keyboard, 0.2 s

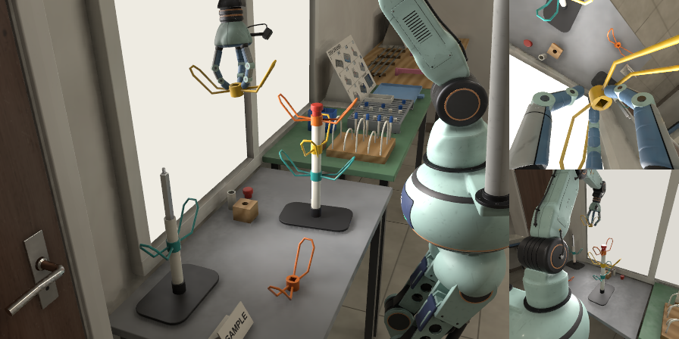R -59 353 1273, 4 98 -19, -27 -18 -95, 36, tips 0 -25 147, 22 13 147, -23 13 147. Base. Camera 830, -2 43 90, 100 4 0

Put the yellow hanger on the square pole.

> a20 f8 s43 x15 index 0 -1 -1
